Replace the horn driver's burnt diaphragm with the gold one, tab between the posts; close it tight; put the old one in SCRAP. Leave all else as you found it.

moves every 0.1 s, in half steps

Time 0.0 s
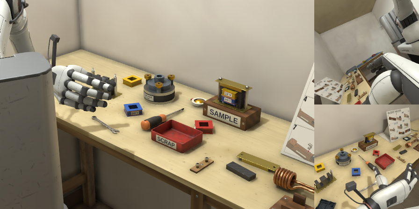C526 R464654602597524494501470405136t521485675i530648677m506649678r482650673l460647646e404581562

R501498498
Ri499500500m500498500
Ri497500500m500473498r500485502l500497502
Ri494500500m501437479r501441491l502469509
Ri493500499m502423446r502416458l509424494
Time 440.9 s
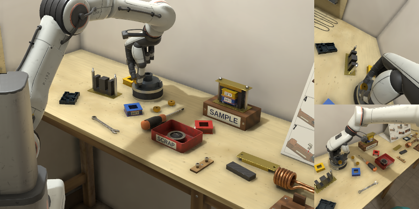C526 R482678675499600498463501593008t520545676i523586678m509562595r486558585l470558576e442588568

R497494497503570497500m500500496r500501496l500501497
R497494497503564497500m500500496r500501497l500501497
R497496497503558499500
R497496497503546499500m500501497r499502498l500501498
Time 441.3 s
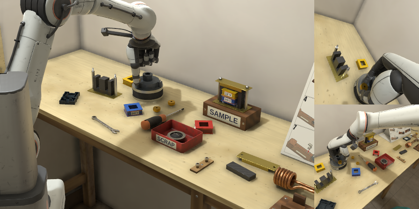C526 R482678675498600500509500600008t520545676i523587678m510562590r486559581l469559573e433581560

R497494497501532496500
R497494497501518498500
R496496499501506498500
hold
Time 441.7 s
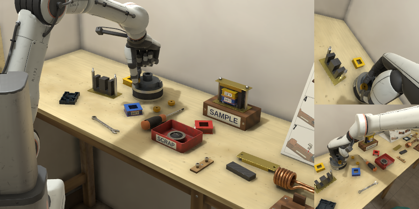C526 R482678675500600500520500598008t520545676i523587678m510563589r485560580l469560572e430579558

Rt504511498m500501500r500501499
R499494497t504509498i501491497
R499496497500492500500t501503499i500496499
R499496497498484499500t500499500i500501500m500499500r500499500
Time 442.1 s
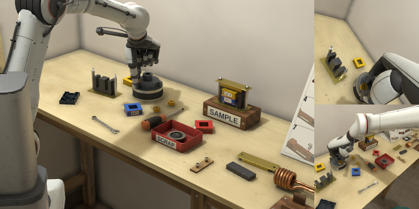C526 R482678675500600500516500599010t521545676i522587678m510564589r486561579l469560572e430579558

R499496497498468499500
R499496497500452500500t499498500i500501500
R501496498502442501500t500498500i500501500
R500496500502432501500t500496500i500503500
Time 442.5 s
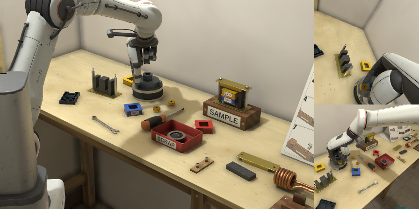C526 R482678675501600500479500598013t521542676i522590678m510563589r486560580l469560572e435582561

R500496500499426502500i500504500m500500501r500500501l500500501
R501498498497424501500m500499507r500500505l500499502
R501500498499424502500i499502500m499500510r500499505l501497507
R501500498499424502500m499501509r500498510l501498505
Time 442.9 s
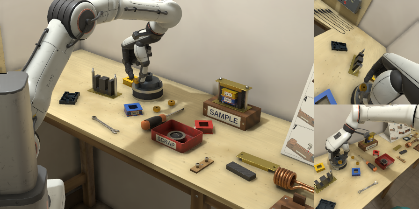C526 R482677675501600501429500570017t521540676i522594678m509562597r486559585l469557577e446593572

R499500497497426501500t500499501m499500506l501498507
R499500497496432501500m500500503r500499506l501499506
R499502497495442503500t501499500m500500503r500500503l501499505
R499504497497456503500m500500503r500500503
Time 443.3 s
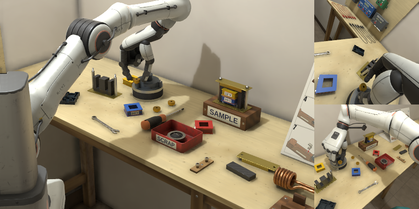C526 R482677675500600501404500529018t521539677i522594678m509562601r486557592l470556583e454611585

R497504497497472501500m500500503l500500502
Rm500500503
Rm500500503
R499500497498500499500
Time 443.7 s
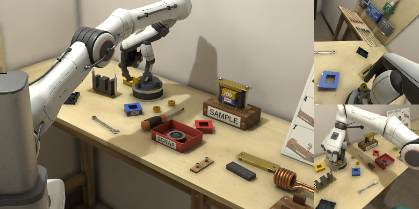C526 R482678675500600500402500521018t521539676i521594678m509562605r486557594l469556585e455618589

R499500497
Rt500503500i500495500
Rt500504500i500494500
Rt500504500i500493499
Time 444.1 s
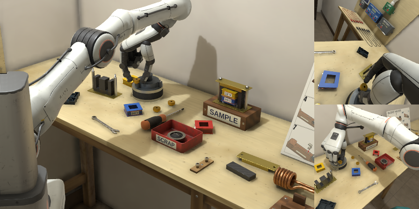C526 R482678675500600500402500521013t522542676i522590678m509562605r486557594l469556585e455619589

Rt500504500i501493499
Rt500504500i501494500
R501498498500502500500t500499500i500501500
R501498498500508500500t500504499i500496499m500500499r500500499l501500499
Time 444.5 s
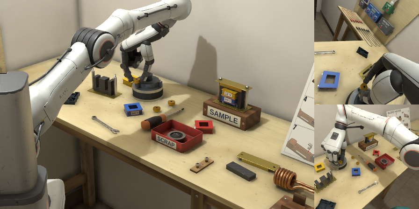C526 R482678675500600500402500522011t522543677i522587678m509562606r486557594l469556585e456619589

R499498497500520500500t500508498i501491497m500499495r500500496l501500496
R499496497500536500500t501511497i502488496
R501496498502552501500m500500495r500500496l501501496
R501496498503564499500t502513497i502488497m500500495r500500496l501501496
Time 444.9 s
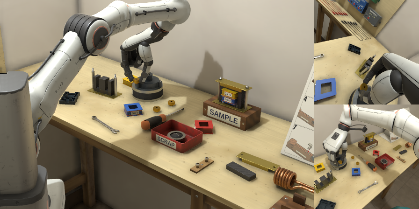C526 R482678675499600498414500551008t521544676i523586678m509562600r486557589l470556580e453607583

R499494496503570499500r500500496
R499494496503572499500t502512497m500500496r500501496l500501497
R499496496504574499500m500500496r500501496l500501497
R499496497505574497500
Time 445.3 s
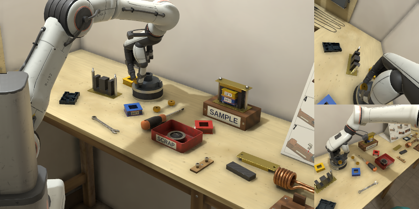C526 R482678675499600499453501588008t520545676i523586678m509562595r486558584l470558576e444591570

R499496497503572497500m500500496r499501496l500501497
R497496497503570499500t503512497m500500496l500501497
R497496497503564499500
R499496497501556496500i501488496m500501498r500502498l500501498
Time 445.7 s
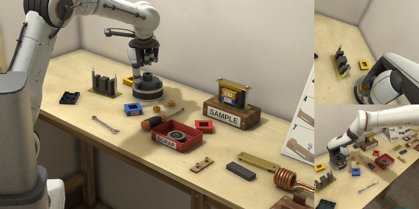C526 R482678675498600499501501600008t519545676i523586678m510562591r486559581l469559573e434582561

R499496497501542496500
R497496497501530496500t505512497m500502499
R499496497501516498500
hold
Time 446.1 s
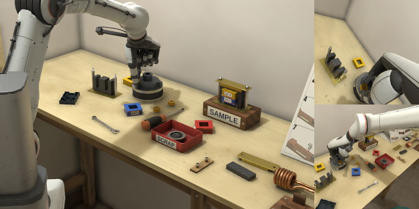C526 R482678675499600500519500598009t519545676i522586678m510564589r486560580l469560572e430579558

hold
hold
hold
R499496497500494500500t504508498i501492497r500501499
R499496496500484500500t501502499i500498499r500501500
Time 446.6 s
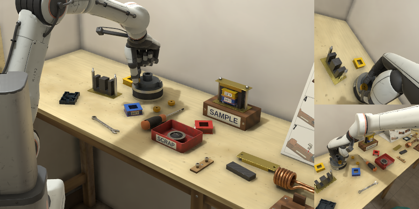C526 R482678675500600500515500599009t520545676i522586678m510564589r486561579l469560572e430579558

R499496496498466499500t500499500i500501500r500499500
R499494497500452500500t500498500i500501500r500499500
R501496498500442500500t499497500i500501500
R501498498500436500500t500497500i500501500
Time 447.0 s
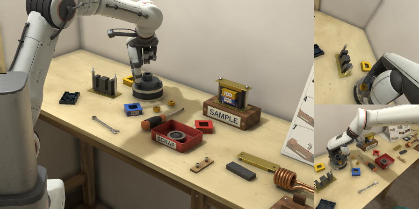C526 R482678675501600499478501597013t519542676i522589678m510564589r486560580l469560572e435582562

R501502498499432502500t500495500i499506500m500500503r500499502l500499502
R499504497499432502500t501497500m500497506r500496504l500499504
R501504498499432502500i499504500m499498511r500498508l501497508
R501502498499434504500t502500501m499500507l501498505
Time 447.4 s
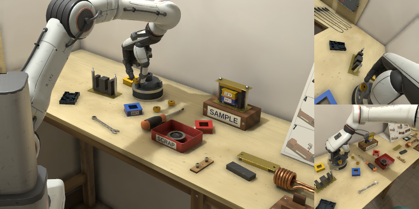C526 R482678675501600501432500574018t520539676i521595678m509561598r486557586l469557578e445592571

R499502497497444503500m500500504r500500504
R499502497497458501500t501500500m500500503r500500503l500500502
R499502497497474501500m500500503r500500503l500500504
Rm500500503r500500503l500500502
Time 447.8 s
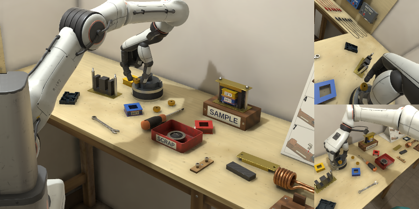C526 R482679675500600500415500552018t521539676i521595678m509562601r486557590l469557582e451602579

Rm500500503r500500503l500500502
R497498497500500500500m500500503r500500503l501500502
Rm499501503
Rl501499501
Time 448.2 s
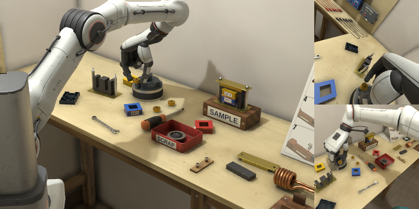C526 R482679675500600500415500552018t521539676i521595678m509562605r486557593l470557584e451603580

Rt500504501i500493500l500499501
Rt500504500l500499501
R500498500t500505500i501493499
R500500500500502500500t500506500i501493500
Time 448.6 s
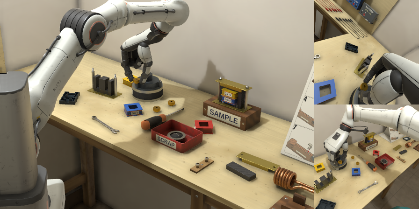C526 R482679675500600500415500552011t521542677i522588678m509562605r486557594l470555585e451603580

Rt500504500i501494500
R499500497500502500500t500505500i500499500
Rt501505499i501494498
R499500497500502500500t501513496i502486495m500500496r499501497l501501497
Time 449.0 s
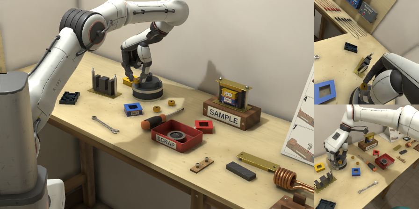C526 R482678675500600500416500554009t521544677i522587679m508563606r486557593l470555585e451603580

R499500497500508500500t502521493i503478492r500500496l501501496
R499500497500518500500t502523492i503476491m500500495r500500496
R499500496502526501500i504477492m500500496r500500496l501501496
R499498496502532501500t504523493m500500496r500500496
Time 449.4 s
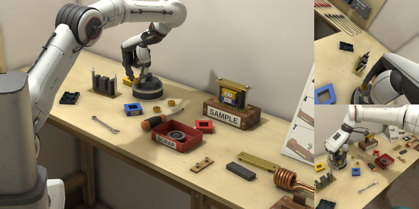C526 R482679675500600499425500566007t519546676i523586678m509563600r486557588l470557579e449599577

R501498498500538500500m500500496r500500496l501501497
R501498498500540500500m500500496r500501496l500501497
R499498497503538499500t507523493m500500496r499501496l500500497
R499498496503538499500t509523493m500500496r499501496l500501497
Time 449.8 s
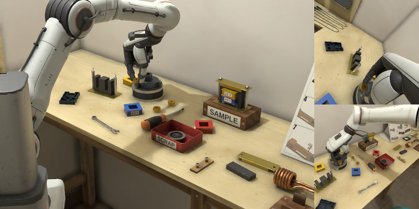C526 R482679675499600499447500585007t516546676i524586678m509563595r486558583l470558576e444591571

R499498496503538499500t510523493m500500496r499501497l500501497
R499498497501536498500t511523493i502477492m500500496
R497498497501528498500m500501496r500502498l500501498
R499496497501514498500
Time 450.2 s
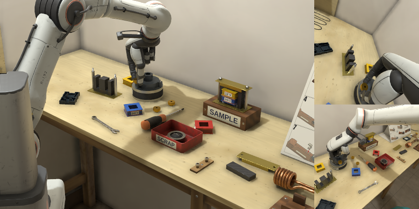C526 R482679675499600499467500594008t516546676i523585678m509564590r486559580l469559573e440586565

R499496496t513523493i503478492r500502499
hold
hold
R501498498500496500500t505513496i501487496
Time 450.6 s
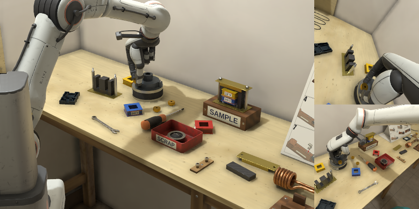C526 R482679675500600500467500594008t520545676i523585678m509564589r486560580l469560572e439585565

R501498498500488500500t499501500i500499500
R501498498500470500500t499499500i500501500r500499500
R501498498500452500500t499499500i500501500
R501500498500434500500t499499499i500501499
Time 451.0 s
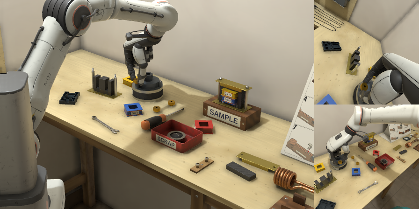C526 R482679675500600500442500582012t519543677i522588679m509564589r486559580l469560572e443590569

R499498497500426500500t499498500i499502500
R499500497497440501500t500494500i499506499m500500503r500499503l500499502
R498498499497460501500t502496500i499506499m500498510r500498509l501497507
R496498499499478502500m500499507l500498505
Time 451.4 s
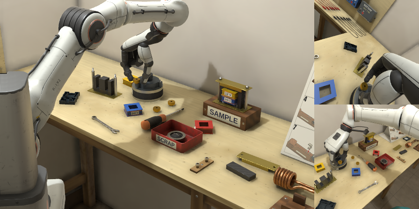C526 R482679675501600500415500553018t519539676i521595678m509563595r486557586l469557577e451602579

Rt502499500i500501500m500499510r500499505l502496505
Rm500500508r500500503l501498504
Rr500500503l501498504
Rt501502500m500500504r500500505l500501505
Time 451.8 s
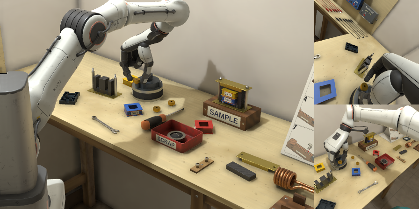C526 R482679675500600500415500552019t520539676i522595678m509562604r486557591l470555582e451603580

Rt501504500i500496500
hold
R499498497500502500500t501503500i500496500
Rt500503500i500496500
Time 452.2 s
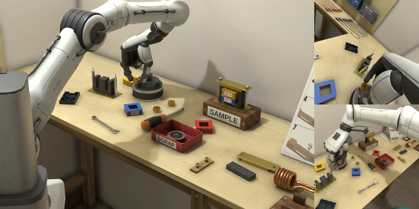C526 R482679675500600500415500553013t521542676i522591678m509562605r486557594l470556585e451603580

R499498497500502500500i500496500
R498498499500502500500t500503500i500496500
R498498499500502500500t500503500i500496500
R499498497500504500500t500499500i499500500
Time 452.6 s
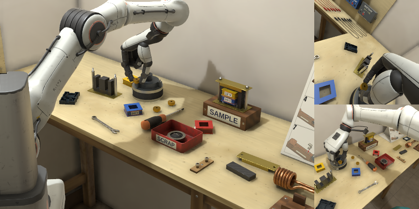C526 R482679675500600499416500554010t521544677i522588678m509562605r486557594l470556585e451603580

R499500497500512500500t501507498i501493498m500500498r500500498l500500498
R499500497500524500500t502516496i503485495m500499495r500500496l501500496
R499498497502532501500t503522494i504479493r500500496
R499498497502536501500i503480493m500500495r500500496l501501496
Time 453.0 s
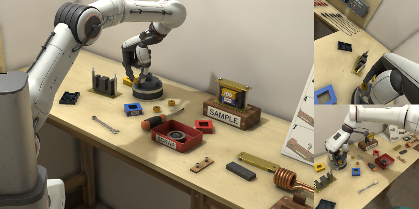C526 R482679675500600499428500569007t519546676i523586678m509561601r486557590l470556581e449598576

R499498497502538501500t504521494i502479493m500500495r500500496l501501496
R499498497503538499500r500500496
R499498497503538499500t508521493m500500496r500501496l500501497
R499496497501538498500m500500496r499501496l500501497
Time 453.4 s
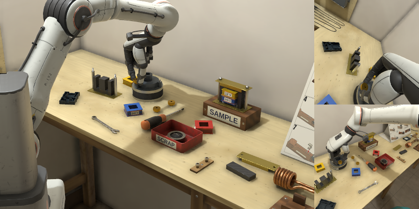C526 R482679675499600499450500587007t520546676i522586678m509562596r487557585l470557577e444590570

R499496497501538498500
R499496497503534499500m500500496r499501496l500501497
R499496497503520499500
Rm500501497r500502498l500501498
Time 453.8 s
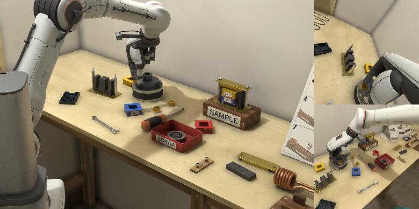C526 R482679675500600500468500595007t519546676i522586678m510562591r486558581l469559573e439585565

hold
Ri503480493m500502498r500502499
Rt505516495i503485495
Rt502506499i501495499m500500501r499500500
Rt500499500i500501500m500499501r500499500
Rt500499500i499501500
Rt500498500i499502500
Rt500498500i499502500
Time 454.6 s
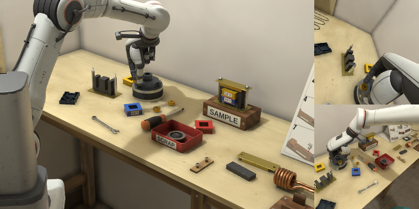C526 R482679675500600500468500595012t519543676i522588678m510563590r486559580l469559573e439585565

Rt501495500i500506500m500499502r500499502l500499502
Rt502493500i500508500m499501505
Rt502495500m499499506r500499508l501497507
Rm500497507l501499505
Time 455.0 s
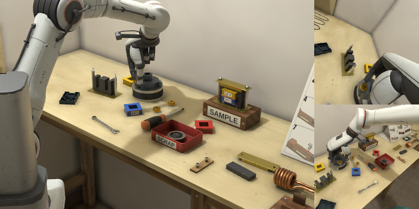C526 R482679675500600500468500595022t521536676i522596678m509562596r486557586l469557578e439585565

Rm500499509r500499505l501499503
Rr500500503l500500502
R499496497m499502505r500500503l500500502
R499480497m500501503r500500503l500500502
